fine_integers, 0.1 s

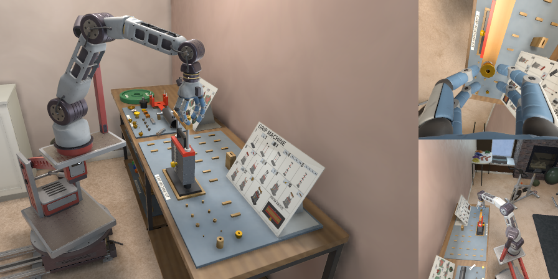R 830 243 357, -1 0 -100, 12 99 0, 31, tips 18 -23 147, 18 23 146, -18 23 147, -18 -23 147. Base. Camera 1613 -484 798, -61 65 -44, 72 70 4
83024,24251,35734,-1921,-31298,-6,3055,1803,-2313,14671,1842,2342,14645,-1842,2334,14680,-1842,-2344,14683,0,0,0

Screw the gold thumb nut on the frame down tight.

82863,25093,35834,6380,-30703,18,3047,1803,-2310,14676,1842,2330,14650,-1842,2366,14689,-1842,-2269,14689,-5,-1,-4
